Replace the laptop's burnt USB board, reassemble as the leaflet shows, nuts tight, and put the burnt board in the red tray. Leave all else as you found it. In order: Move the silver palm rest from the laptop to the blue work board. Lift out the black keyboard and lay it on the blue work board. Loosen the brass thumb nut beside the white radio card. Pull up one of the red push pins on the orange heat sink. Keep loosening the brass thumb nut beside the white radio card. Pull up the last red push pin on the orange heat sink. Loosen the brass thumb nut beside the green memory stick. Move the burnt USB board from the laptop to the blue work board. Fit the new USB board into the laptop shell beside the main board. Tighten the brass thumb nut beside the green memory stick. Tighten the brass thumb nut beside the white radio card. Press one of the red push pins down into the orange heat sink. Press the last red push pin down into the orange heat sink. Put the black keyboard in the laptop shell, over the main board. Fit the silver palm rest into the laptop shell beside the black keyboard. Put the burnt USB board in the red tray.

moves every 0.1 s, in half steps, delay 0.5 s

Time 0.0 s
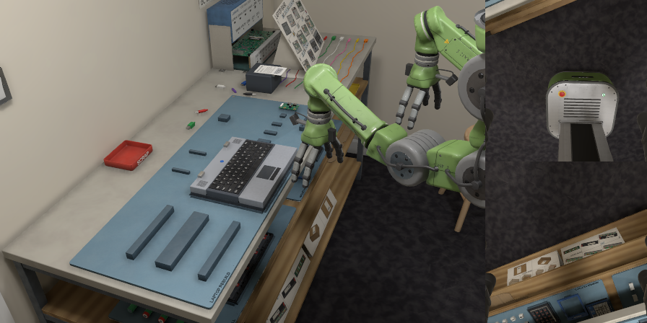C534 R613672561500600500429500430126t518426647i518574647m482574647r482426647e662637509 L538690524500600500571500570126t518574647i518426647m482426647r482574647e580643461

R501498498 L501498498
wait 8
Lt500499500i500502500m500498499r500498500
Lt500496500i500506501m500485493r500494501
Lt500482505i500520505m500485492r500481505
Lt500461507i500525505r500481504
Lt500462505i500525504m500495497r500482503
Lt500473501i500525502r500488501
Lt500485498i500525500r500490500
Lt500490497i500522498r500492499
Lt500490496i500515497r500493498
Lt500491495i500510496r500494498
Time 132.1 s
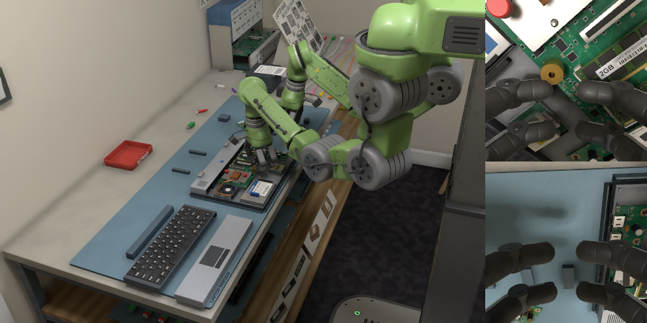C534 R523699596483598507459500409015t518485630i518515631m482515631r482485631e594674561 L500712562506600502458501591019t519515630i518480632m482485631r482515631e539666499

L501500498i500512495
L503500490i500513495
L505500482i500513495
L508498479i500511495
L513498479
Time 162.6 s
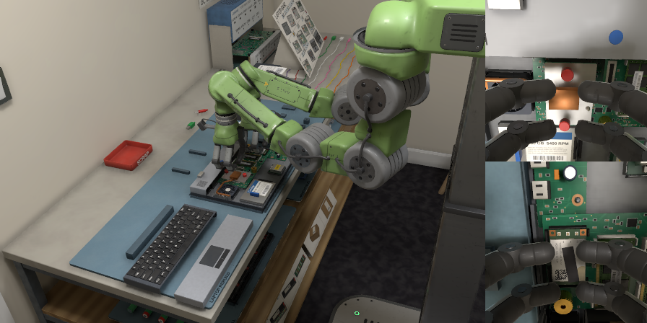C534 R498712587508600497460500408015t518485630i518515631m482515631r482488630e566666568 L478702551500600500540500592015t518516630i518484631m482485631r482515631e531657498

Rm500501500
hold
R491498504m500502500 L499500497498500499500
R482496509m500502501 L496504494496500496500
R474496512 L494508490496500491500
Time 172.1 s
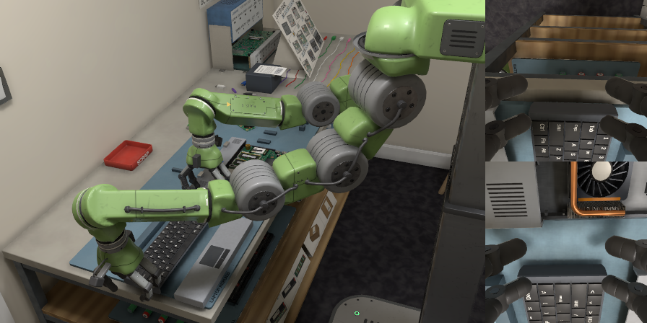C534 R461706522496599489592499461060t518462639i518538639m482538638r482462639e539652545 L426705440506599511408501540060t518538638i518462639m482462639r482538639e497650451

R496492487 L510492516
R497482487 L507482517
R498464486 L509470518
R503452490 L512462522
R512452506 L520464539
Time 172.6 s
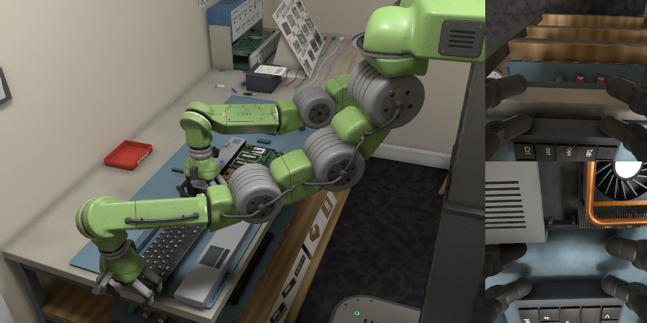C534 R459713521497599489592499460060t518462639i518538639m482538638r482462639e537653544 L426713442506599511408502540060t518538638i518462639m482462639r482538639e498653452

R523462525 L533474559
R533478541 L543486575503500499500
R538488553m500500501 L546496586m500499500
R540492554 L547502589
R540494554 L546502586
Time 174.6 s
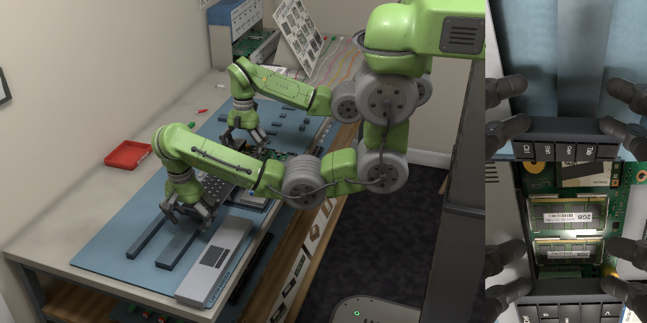C534 R489704572495599490592500460061t518462639i518538639m482537639r482461639e565663564 L455704495504599510408500540060t518538638i518462639m482462639r482537639e525664474

R527510531 L537508564
R515516510r500502500 L526516542
R505520491m500502501 L515518523
R497512483 L509510513
hold
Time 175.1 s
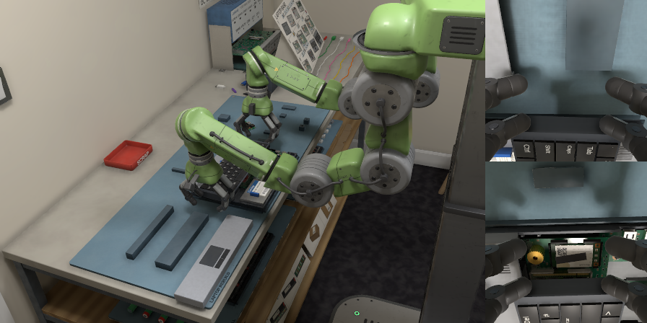C534 R499704591495599490591501460061t518462639i518538639m482538638r482462638e572662569 L466704513504599509409499540060t518538638i518462639m482462639r482537639e531667479

Rr500502501 L509498513m500500499
hold
hold
hold
R493502483 L506498514
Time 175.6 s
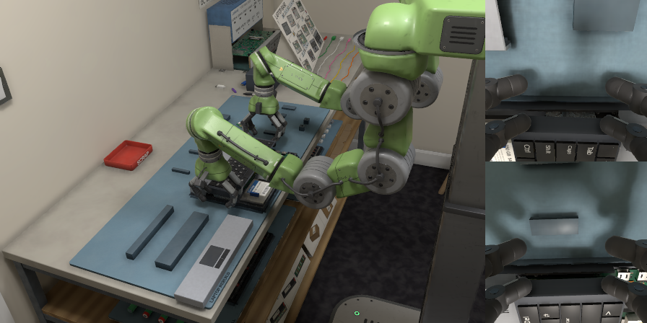C534 R503708597495599490591500459060t518462639i518538639m482538639r482462638e574664571 L470708520504599510409500541060t518538638i518462639m482462639r482538639e533670481

R488506483 L502500514
R491508482 L504504513m500501501
R494510481m500501500r500500499 L506508514
R496510482 L507514513r500504501
R496512482 L507518513r500505502
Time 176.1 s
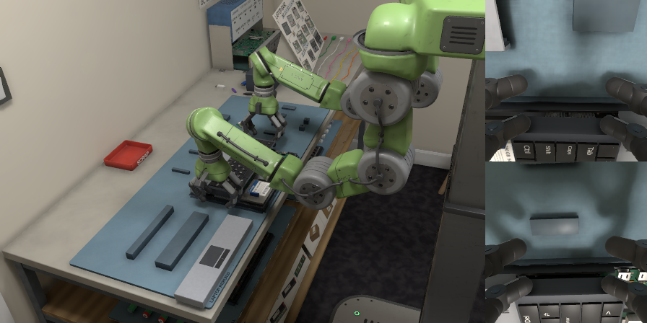C534 R503708597495599490591500459060t518462639i518538639m482538639r482462639e574664571 L470709520504599510409500541060t518538638i518462639m482462638r482538638e533670481

R496516482497500501500m500500501 L510522512m500504502
R496516482 L507516513r500505502
R498516481r500499501 L509516513
Rm500499502
Rm500499502 Lr500506502
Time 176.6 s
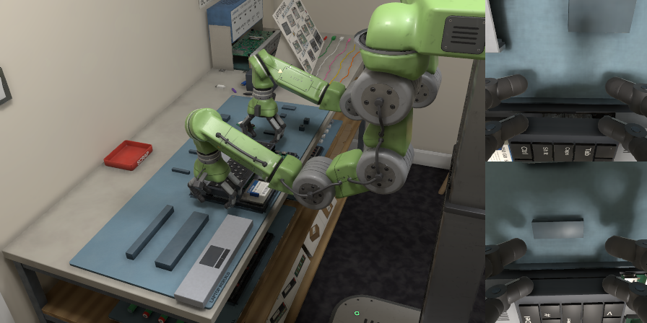C534 R502710597495599490592500460061t518462639i518538639m482539638r482463639e573665571 L469709520504599511409499540060t518538638i518462639m482460638r482536638e532671481

R496514482r500499502
R497512483t500502498i500497496m500496497r500503497 L507510513t500498498i500503496m500504497r500500497
R501504489t500509492i500491492m500490493r500505494 L504504504t500492492i500508491m500509492r500493492
R507494499t500510492i500490492m500494493r500506493 L500492496t500490495i500504499m500505499r500496499
R511474510i500496495m500494495r500507495 L496468487t500489498i500516498m500518496r500481497
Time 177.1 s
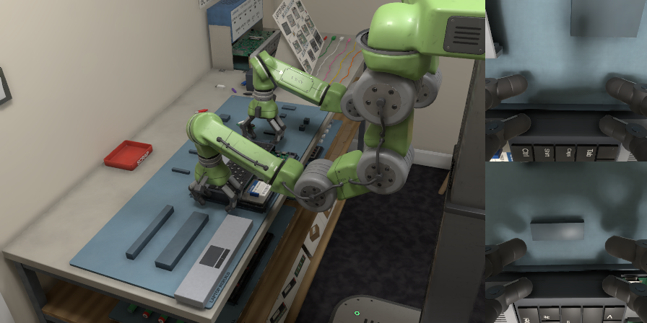C534 R502711597494599490592501460061t518462639i518538639m482539638r482462637e573666571 L469711520503599511408498540060t518538638i518462639m482462638r482537638e533672481

R512456511t500498499i500497499m500496498r500506498 L495448475t500483495i500527491m500528490r500471490
R506454483t500496500m500496500r500505500 L494454450t500479490i500536480m500535480r500464480
R498460447t500498500 L490470423t500506500i500494498m500493498r500506498
R488478418t500502500m500498500r500502500 L485488405t500512503
R482496399t500504500 L483498397t500514504i500477508
R480504393 L483504395
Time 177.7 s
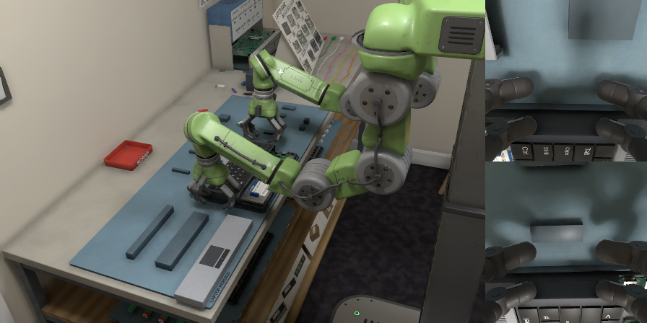C534 R503710598495599489592500460042t518471631i518529631m482532631r482468631e574665571 L468709519505599511408500540043t518528633i518469635m482470635r482531635e532671481

R480504393498498499500t500502500 L483504395498498499500t500501500
R482502394 L485502396
R484502394 L485500396
R484502394 L487502397
R483502395 L484502398
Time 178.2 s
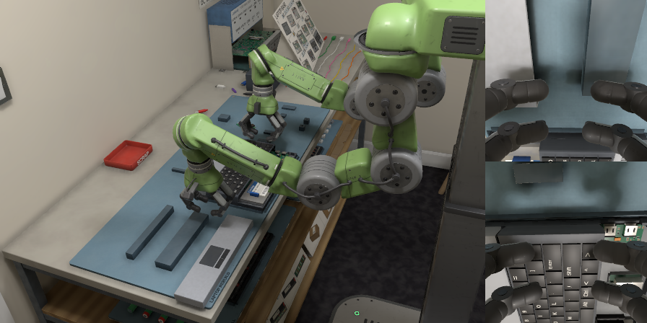C534 R502702583495599490592501460042t518470631i518528631m482528631r482472631e575663566 L465702498504599512408499540034t518526631i518477630m482476630r482524630e533665474

R482502394 L483502397
R482502394 L485502396
R482502394 L485500396
R483502397 L486500399
R485502405 L488500409
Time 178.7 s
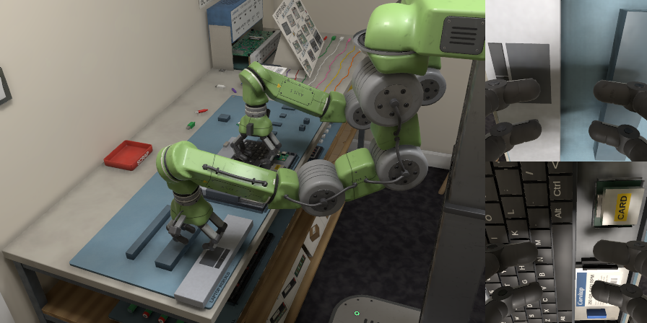C534 R496704554496599490592500460040t518472631i518528631m482528631r482472631e572666558 L460703470505599512408500539038t518527631i518473630m482473630r482527630e531662466

R488500418 L490500421
R490500441499498502500 L493500443
R494500463 L497498462
R500498482 L499498484499498502500
L502496496
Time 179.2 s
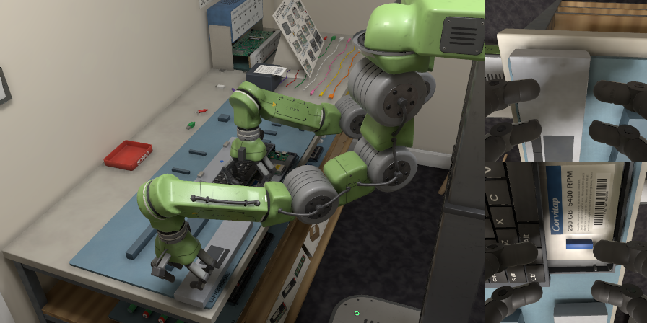C534 R491705525496599490592500461040t518472631i518528631m482528631r482472631e565666549 L456704442505599512408500539038t518527631i518473630m482473630r482527630e525659456

hold
hold
R500518500 L504518504
R501536498 L505536507
R501542498497500501500 L504544509
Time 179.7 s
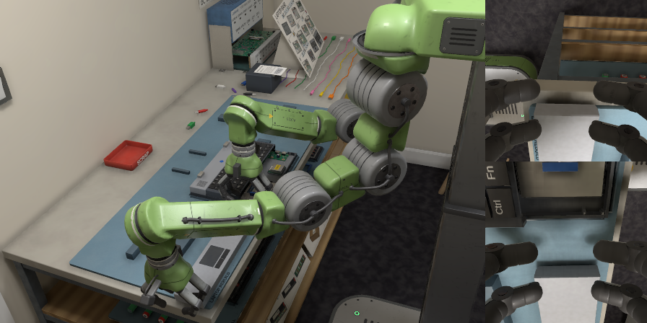C534 R488705510496599490592500461040t518472631i518528631m482528631r482472631e560665542 L453705427505599512408500539038t518527631i518473630m482473630r482527630e520657449

R501540498 L504538506
R500528496 L506528510
R500516491 L507516513
R497506487 L509506513
R496498485 L510498516
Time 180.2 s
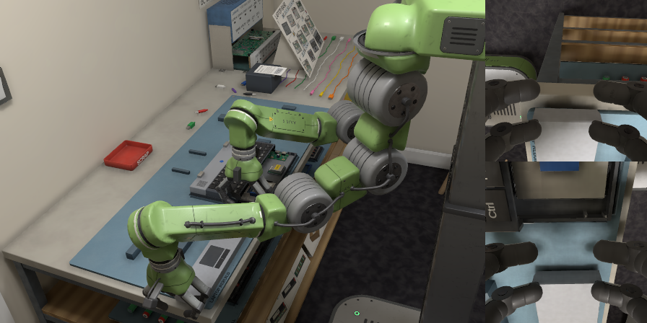C534 R488709510496599489592500461040t518472631i518528631m482528631r482472631e561667542 L454709428505599511408500538038t518527631i518473630m482473630r482527630e521659450

R496486487 L510488516
R497472487 L509478518r500501500
R497456487 L510468521
R502450492m500499500 L512462526501502498500
R512458513 L519470546m500499501
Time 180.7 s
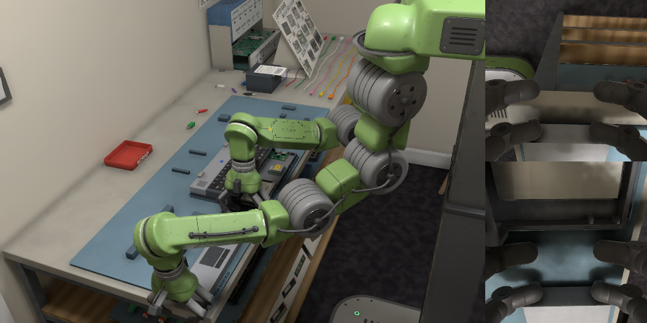C534 R487716508495599489592500461040t518472631i518528631m482528631r482472631e561669542 L454716430504599511408500539038t518527631i518473630m482473630r482527630e523664451

R520470535 L530482569r500500501
R528482550e505500507 L536492583e538500535
R530490556e505504507 L538500589e543502535
R531494558500502500500e507506508 L539504591r500500501e542506532
R531496558 L540504590m500498501
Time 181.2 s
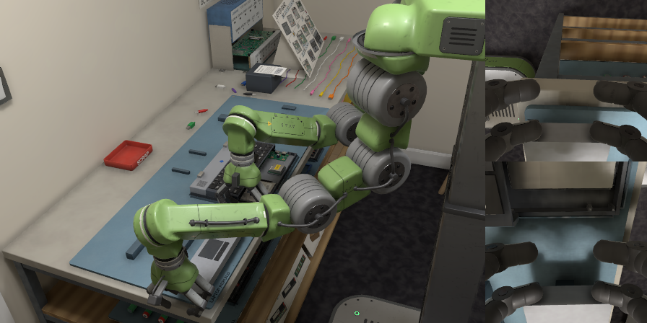C534 R487710508495599488592500461040t518472631i518528631m482528630r482473630e560667542 L455708431504599510408500539039t518527631i518473630m482473630r482528630e523660452

R530496556m500499501 L540504590
R530496556 L540504590
R532494556 L540502590504502497500m500498501
R532494556 L540502590r500501501
R529496557 L540502590
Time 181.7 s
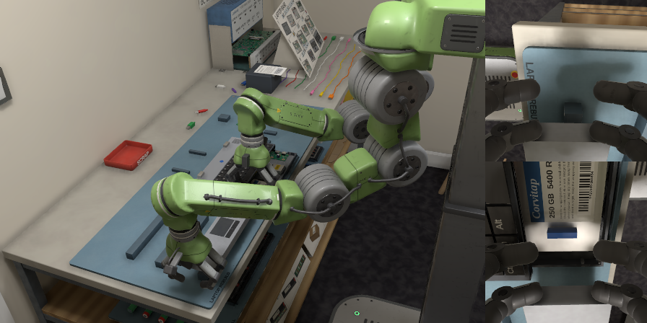C534 R494707524495599489592500461040t518472631i518528631m482528630r482473630e568670549 L462705447504599509408500539038t518527631i518473630m482473630r482527630e533660459

R529496557 L541502588
R530496556 L541502588
R530496556501502498500 L541502588
R530496556m500499500 L541502588
R530496556 L541502588r500502501
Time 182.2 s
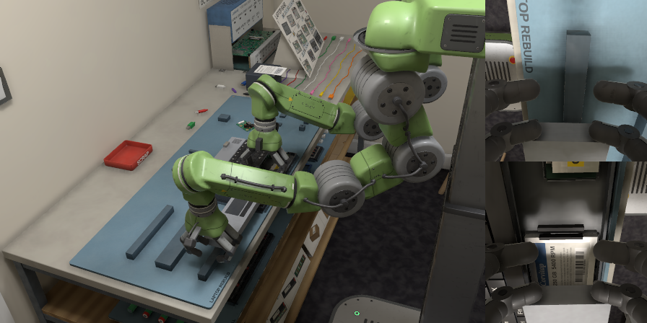C534 R503707543494599488592501461040t518472631i518528631m482527631r482472631e578672556 L470706466504599510408500539038t518527631i518473630m482473631r482527630e542663465

R530498556 L541500588503502499500m500498501
R530498556 L542500586
R530498556 L542500586
R529498553 L543502584
R524504546 L538504575
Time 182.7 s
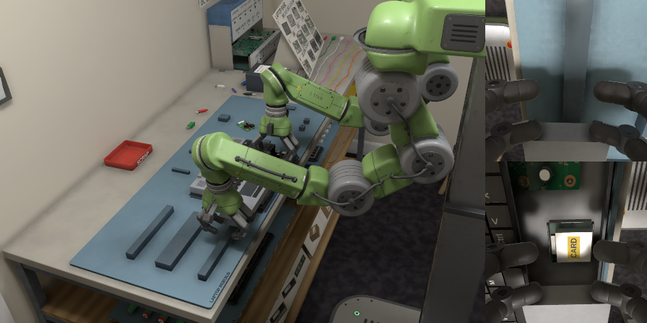C534 R511707562495599488592500460040t518472631i518528631m482527631r482472631e586671560 L478706485504599510408500539038t518527631i518473630m482473631r482527631e549666469

R519510534 L532510565
R510516512r500501501 L521516542
R499518493 L513518522
R496512485 L510512516
Rr500501500 Lr500502501
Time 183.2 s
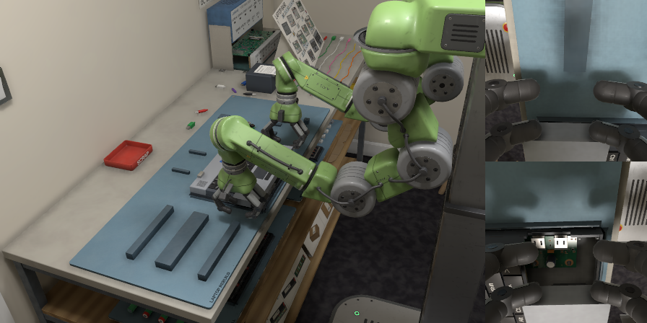C534 R520706581495599489592500460040t518472631i518528631m482527631r482472631e591669561 L487706505504599510408500540038t518527631i518473630m482473631r482527631e552668471

hold
Rm500499500
Lr500503501
R493504483 L509498513
R491508482m500499500 L507500513
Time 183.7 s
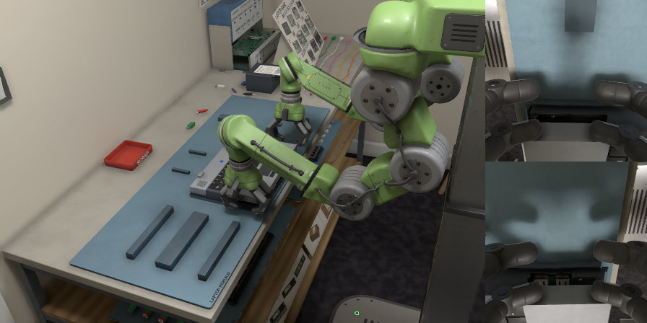C534 R523710588495599489592500460040t518472631i518528631m482527631r482472631e592670562 L490710512504599510408500540038t518527631i518473630m482473631r482527631e552672472

R491510482 L507504513m500497501e499498502
R493510483m500499500 L507508513e502496501
R496514482 L509512513
R496518482m500498500 L509514513
R496516482m500498500 L510520512
R496520482 L510524512
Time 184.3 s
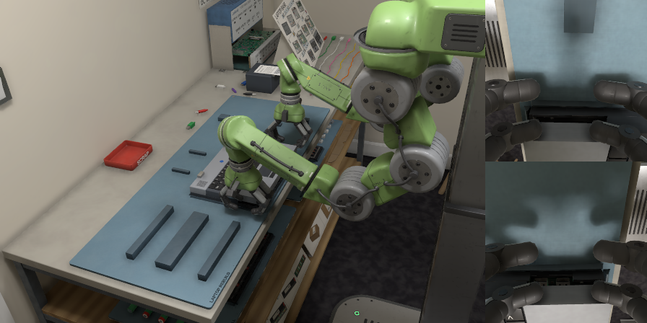C534 R523712588495599489592500460040t518472631i518528631m482528631r482473631e592671562 L489711511504599511408500540038t518527631i518473630m482473631r482527631e552672472

Rm500498501r500499502 Lm500498502r500503503
R495516484
R495516484 Lm500497503r500503504
Rm500499503 Lr500503504
Lm500497504r500503504
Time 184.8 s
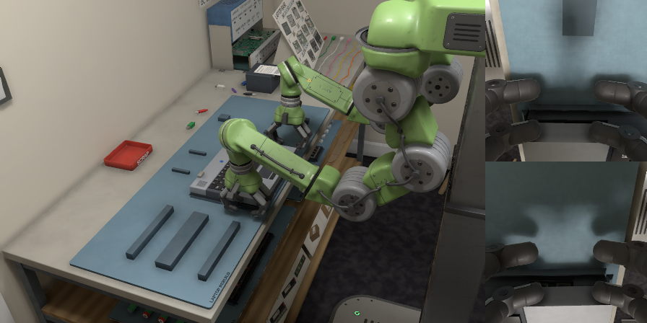C534 R523714588494599489592501460040t518472631i518528631m482528630r482473630e592672562 L489712511503599512408498540038t518527631i518473630m482472630r482527629e553672471

Rm500499504r500499503 L509512513m500497504
R496518482 L509516513
R496522482m500499504r500498503 L509520513
Rm500500504 L509522513
Rr500498503 Lm500496504
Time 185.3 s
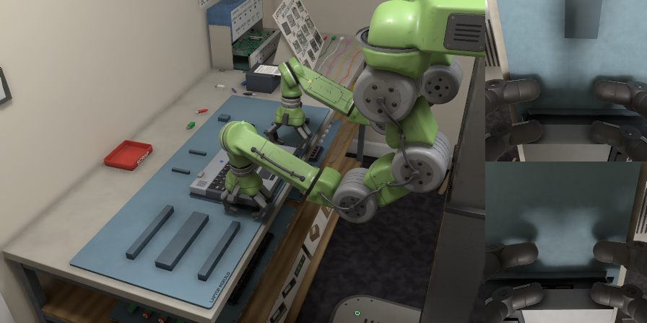C534 R523715588493599488592501460040t518472631i518528631m482527628r482473629e592673562 L490713511504599512408498540038t518527631i518473630m482473629r482527630e553673471

Rm500501505
hold
Rt500503500i500497500m500498504r500502502 Lm500495504r500502503
R497508487t500505500i500495500m500496502r500505501 L505508512
R500498496t500505500i500495500m500496501r500505500 L504500506
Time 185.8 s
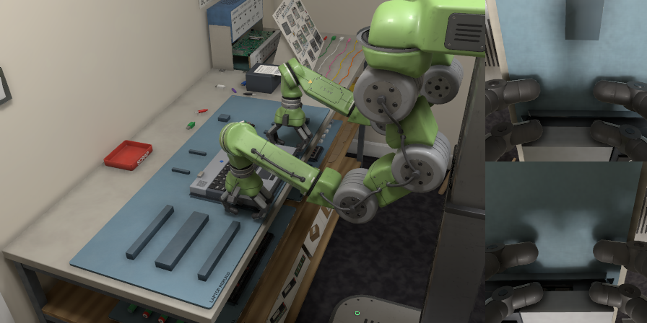C534 R523715588493599488592501460040t518472631i518528631m482526629r482473630e592673562 L490714511504599512408498539038t518527631i518473630m482473630r482528631e553673471

R504488506i500495500m500495501 L500494500m500495504r500502502
R508474515t500502500i500495500m500494500r500506499 L498488495
R506454523t500502500i500496500m500495500r500506500 L496476489m500497501r500502500
R500446522502504501500t500502500r500504500 L498466486m500501498r500499498
R494460517500516504500t500503500e496468504 L499458488m500503497e497490501
R492484516500532509500t500500499i500497499m500497499r500503499 L496456494m500504497r500498498
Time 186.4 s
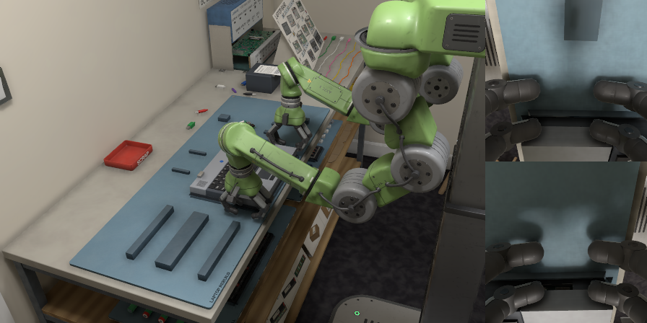C534 R523714588494599487592500460030t518477631i518523631m482525631r482474631e592673562 L489714511505599512408499540038t518527631i518473630m482472632r482528632e553673471

R486498520500542513500t500503497i500492496m500492496r500508496 L495460497501500503500
R480502526499544515500t500500499i500498499m500498499r500502499 L497468496503500508500
R479500528499544515500t500501501i500502501m500502501r500498501 L499468497505500512500
R479500528499546515500 L499464497506500514500
R478500529499546515500 L497462496507500517500
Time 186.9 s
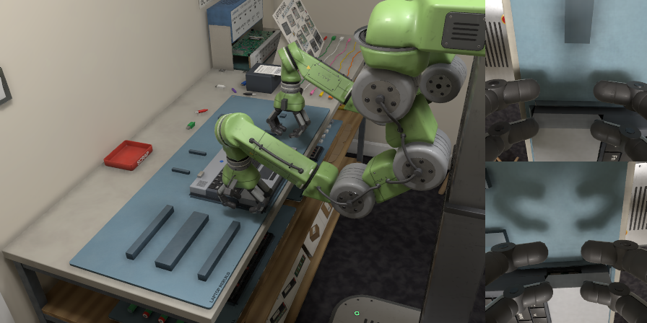C534 R522704594492599489588502452023t518480631i518519631m482519631r482481631e590666564 L488706509504599511408499540039t518527631i518473630m482471632r482528632e552670471

R477500529499546515500 L497460496507500517500
R477502529499544515500 L497458496506500514500
R477502529499544515500 L496458498506500514500
R477500529500546513500 L495458497507500517500
R478500527499546515500 L496458496507500517500
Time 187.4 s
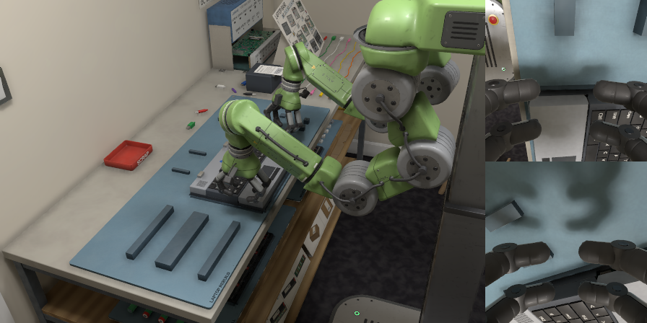C534 R516705601475597495560511420021t518481631i518518630m482518631r482482630e591672564 L487696508495599515409489540039t518527631i518473630m482472631r482527631e553668471

R478500527499546515500 L497458496508500515500
R478500527499546515500 L497458496508500515500
R477500529499546515500 L496460498505500516500
R477502529499546515500 L496460498505500516500
R475502528500546513500 L496458498508500515500
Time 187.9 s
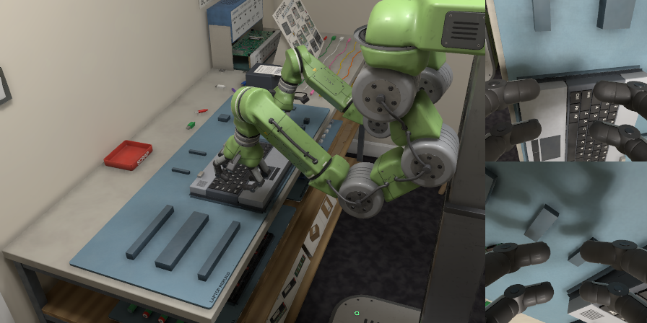C534 R509705610463593507520515403021t518481631i518518631m482518631r482482631e590677565 L485685508479595522412472539039t518527631i518473630m482472631r482527631e556668469

R476500526500546513500 L496458496508500515500
R475498528501544516500 L496458496507500517500
R477500529501544516500 L497458496507502517500
R478500527499546515500 L496458498508502515500
R476500526499546515500 L496458498508500515500
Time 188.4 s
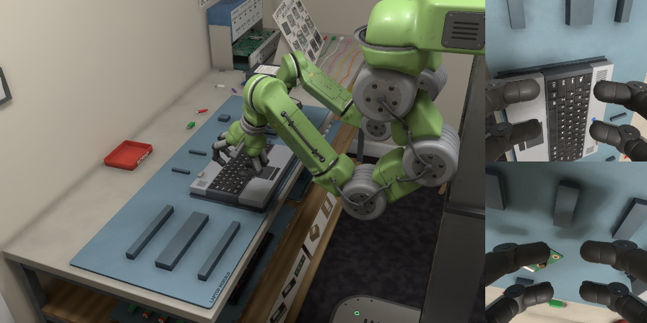C534 R502705618457587523475514404021t518481631i518518631m482518631r482482631e589680565 L483673508466590528417457536039t518527631i518473630m482472631r482527631e557669469

R477500524500540513500 L496460498506498514500
R480500521501534512500 L497464496506500514500
R487500516500526509500 L499472497505500512500
R493498510499518506500 L499482497503500508500
R497498505 L501490498
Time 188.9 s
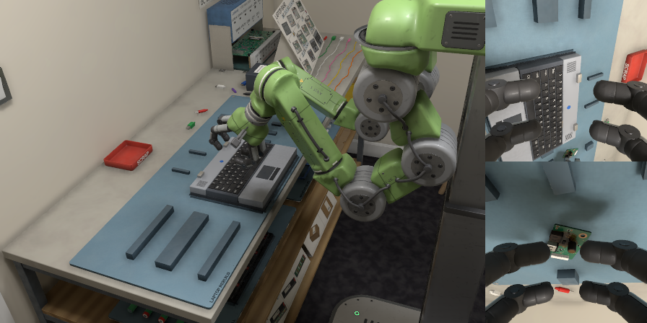C534 R495706627460582541436507423021t518481631i518518631m482518631r482482631e584680567 L481661507453581534425443533039t518527631i518473630m482472631r482527631e557670469

R500500500 L503496499
hold
R501498498500502500500
hold
hold
